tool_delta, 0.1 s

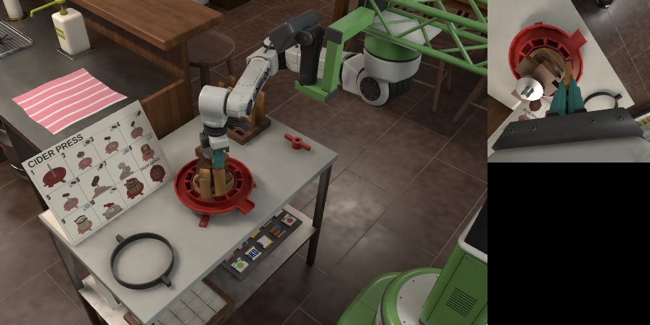R -79 943 994, 0 100 0, 31 0 -95, 8. Base. Camera 1172, 0 69 72, 100 0 0

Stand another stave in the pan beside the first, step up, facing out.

R501500505499500500492 B500500500
